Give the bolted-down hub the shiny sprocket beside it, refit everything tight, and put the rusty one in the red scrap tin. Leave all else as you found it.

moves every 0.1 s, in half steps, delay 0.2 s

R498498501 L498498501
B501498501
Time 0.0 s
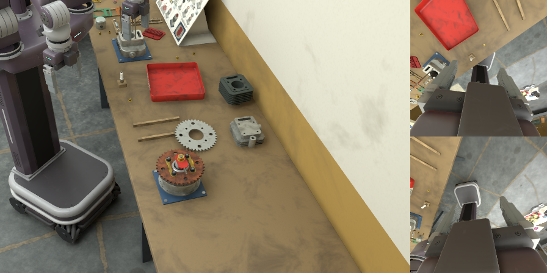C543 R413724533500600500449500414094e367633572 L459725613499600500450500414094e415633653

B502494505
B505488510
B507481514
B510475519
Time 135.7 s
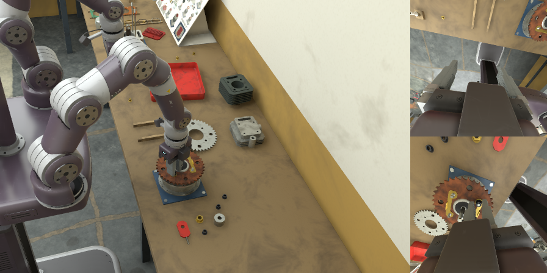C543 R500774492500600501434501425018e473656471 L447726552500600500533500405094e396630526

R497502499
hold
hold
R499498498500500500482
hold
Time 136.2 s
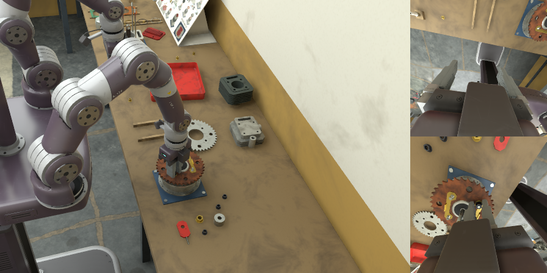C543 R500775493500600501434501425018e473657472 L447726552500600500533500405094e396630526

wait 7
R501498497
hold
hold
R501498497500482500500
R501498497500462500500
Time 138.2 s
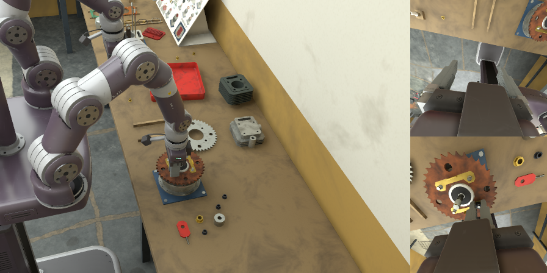C543 R500775493500600501542501409012e474657472 L447726552500600500533500405094e396630526

R500498496499384498500
R500498496499384498500
R500498496499384498500
R500498496499384498500
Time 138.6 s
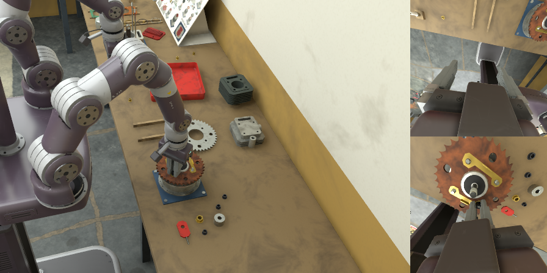C543 R500775493500600501597500474012e473657472 L447726552500600500533500405094e396630526

R500498496500384500500
R500498496502384499500
R500498496501384497500
R500498496499388498500
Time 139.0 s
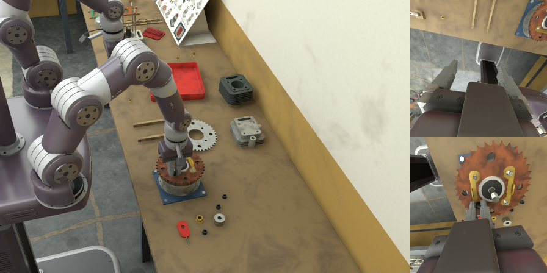C543 R500775493500600501582500557012e473657471 L447726552500600500533500405094e396630526

R500498496499408498500
R500498496500434500510
R500498496500464500506
hold
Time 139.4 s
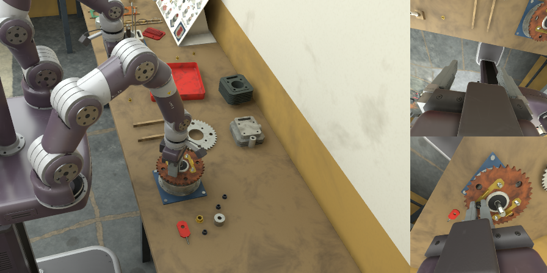C543 R500775493500600501522499598012e473657471 L447726552500600500533500405094e396630526

hold
hold
R498492501
R500486500500504500500
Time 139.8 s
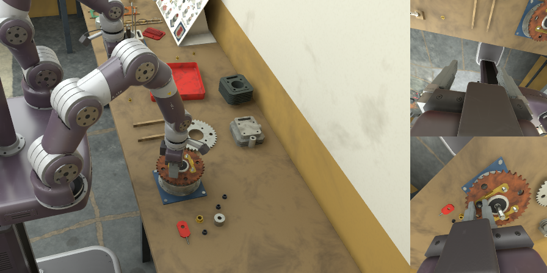C543 R501775492500600501512499599018e473657471 L447726552500600500532500405094e396630526

R499488498500528500500
R499496498500558500500
R497498499500584500500
R497498499500602500500
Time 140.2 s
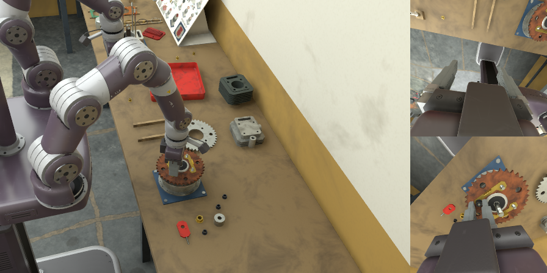C543 R501773492500600501527499596018e473656471 L447726552500600500532500405094e396630526

R499498498500612500500
R499500498500614500500
R499500498500612500500
R497498499500612500500
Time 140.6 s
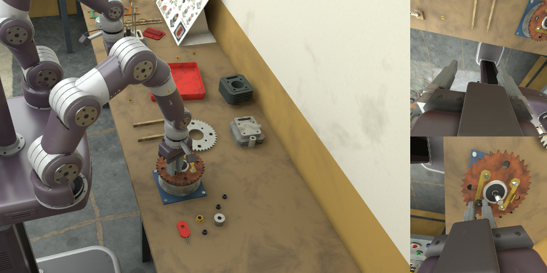C543 R501773492500600501592499540018e472656471 L447726552500600500533500405094e396630526

R497498499500614500500
R499498498501614502500
R499498498501612502500
R499498498500612500500
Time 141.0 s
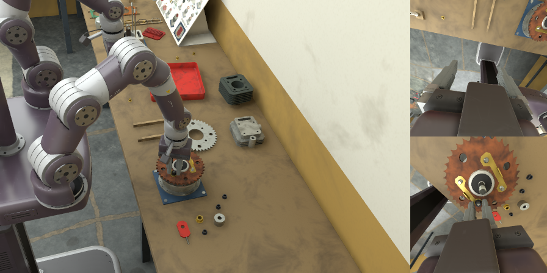C543 R500773492501600501594500467018e472656471 L447726552500600500533500405094e396630526

R497500499500612500500
R497500499500612500500
R500498500501614502500
R500498500501614502500
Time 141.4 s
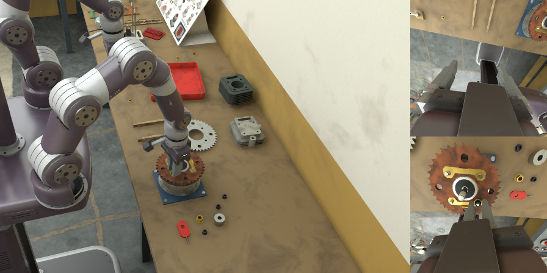C543 R500773492500600501536500407018e472656471 L447726552500600500533500405094e396630526

R499498498500612500500
R499498498500612500500
R497498499500612500500
R497500499500612500500
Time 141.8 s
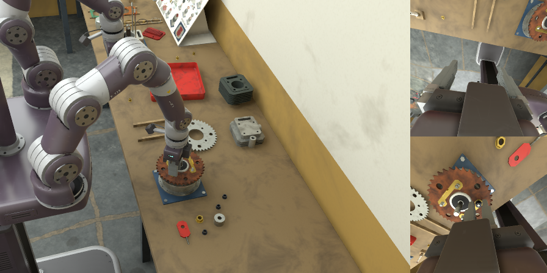C543 R501773492500600501453501412018e472656471 L447726552500600500533500405094e396630526

R499500498500612500500
R499498498500612500500
R499498498500612500500
R497498499500610500500
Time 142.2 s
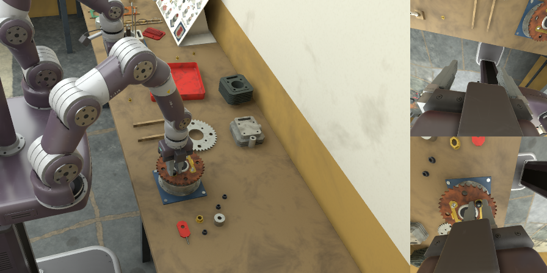C543 R501773492500600501403500478018e472656471 L447726552500600500533500405094e396630526

R497498499500594500500
R499500498500570500500
R499506498500538500500
R500512500500512500500
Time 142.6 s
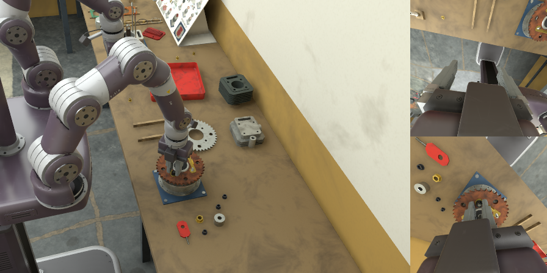C543 R500773492500600501414500551018e472656471 L447726552500600500533500405094e396630526

hold
hold
hold
R496498497500500500482
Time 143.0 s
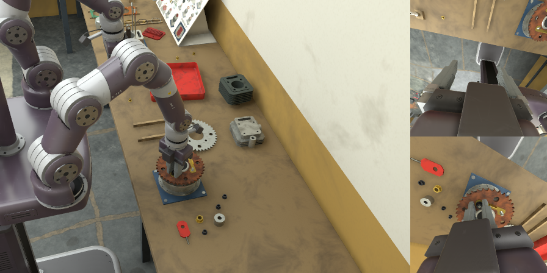C543 R501775492500600501420500560018e473657471 L447726552500600500533500405094e396630526

hold
R499500498
hold
R502500499502496499500
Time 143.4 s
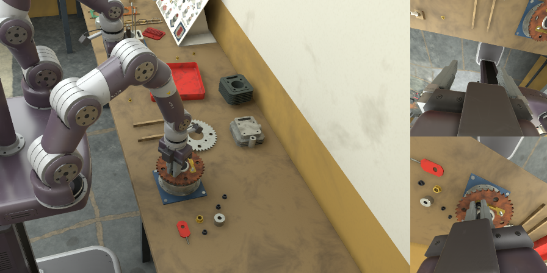C543 R500775492500600501420500560012e473657471 L447726552500600500533500405094e396630526

R502500499502472499500
R502500499499444498500
R502500499499418498500
R502500499502396499500
R499500498502386499500
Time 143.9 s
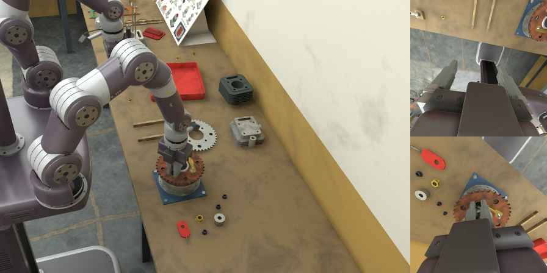C543 R500775492500600500406500534012e473657471 L447726552500600500532500405094e396630526

R499500498502386499500e506496504 Le500500500
R499500498500386500500
R499500498500386500500
R499500498500386500500
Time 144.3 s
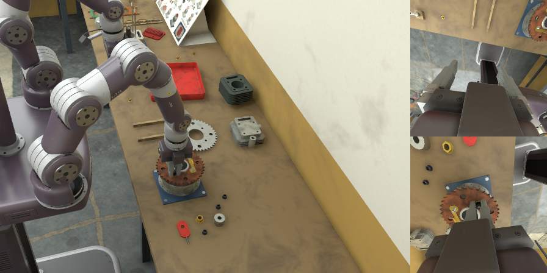C543 R500775492500600501412501452012e474656472 L447726552500600500533500405094e396630526

R497500499500386500500
R496500497500386500500
R496500497500386500500
R496500497500386500500
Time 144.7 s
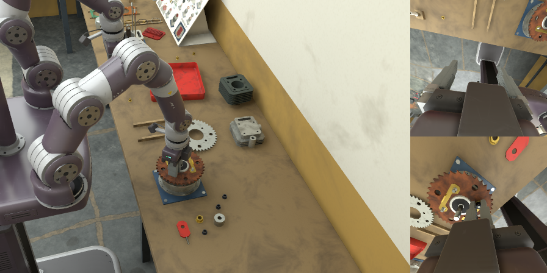C543 R501775493500600501480501402012e474657472 L447726552500600500533500405094e396630526

R498500496502386499500
R498500496502386499500
R497500495500386500500
R497500495499386498500
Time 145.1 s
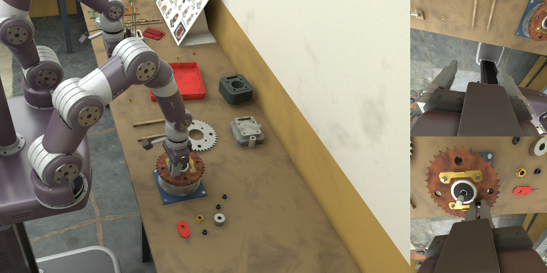C543 R501775493500600501562501422012e474657472 L447726552500600500533500405094e396630526

R497500495499386498500
R497500495500386500500
R499500494500386500500
R499500494499386498500
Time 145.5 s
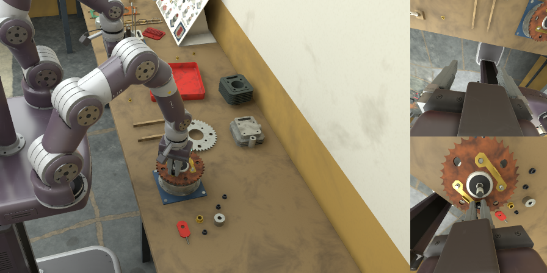C543 R500775493500600501600500497012e473657472 L447726552500600500533500405094e396630526

R499500494499386498500
R500500496500386500500
R500500496500390500500
R500500496500410500500
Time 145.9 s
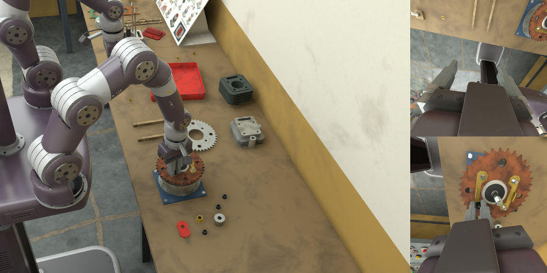C543 R500775493500600500567500574012e473657472 L447726552500600500533500405094e396630526

R500500496502436499510
R500500496502466499506
hold
hold
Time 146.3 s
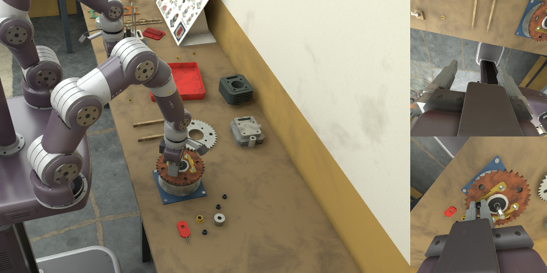C543 R500775492500600501513499599022e473657471 L447726552500600500532500405094e396630526

R500496500
R500490500
R499486498499506498500
R497490499500530500500
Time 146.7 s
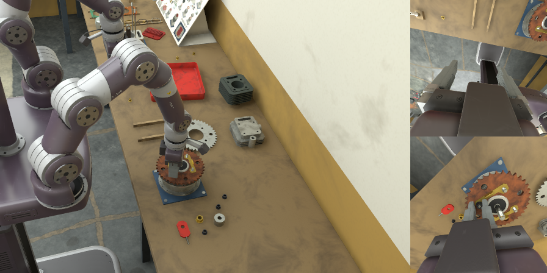C543 R500774492500600501512499599018e473656471 L447726552500600500532500405094e396630526

R497496499500556500500
R499498498498584501500
R499498498498604501500
R499498498500612500500
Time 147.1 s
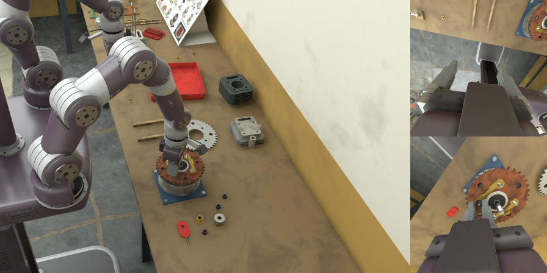C543 R500773492501600500541499591018e472655471 L447726552500600500533500405094e396630526

R497500499500612500500
R497500499500612500500
R497498499500612500500
R499498498500614500500
